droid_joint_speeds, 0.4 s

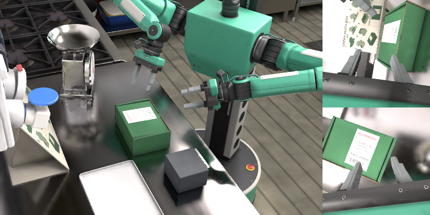R joints 131 31 -113 116 -90 71 -93, 564 -98 170, 50 -2 -86, -5 -100 -1, 59. L joints 128 56 -130 131 -5 -12 25, 544 93 173, 56 -79 -26, -23 15 -96, 60. Torso joints 527. Base. Camera 1703 711 1115, -68 -42 -60, -56 83 5

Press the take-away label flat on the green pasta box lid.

[0.26, 0.50, 0.02, 0.29, 0.16, 0.16, -0.25, 0.28, 0.00, 0.00, 0.00, 0.00, 0.00, 0.00, 0.00, 0.46, 0.000, 0.000, 0.000, 0.000]
